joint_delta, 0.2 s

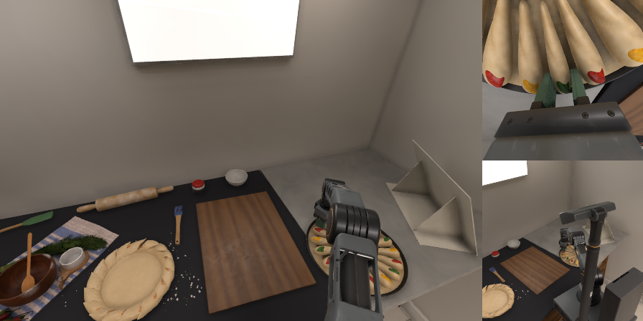R joints 23 66 53 0 61 124, 620 -242 25, 0 1 -100, -54 84 1, 28. Torso joints 590. Base. Camera 29 158 739, 84 -8 -54, -9 -100 0

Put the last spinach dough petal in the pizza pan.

R500501501501496499506
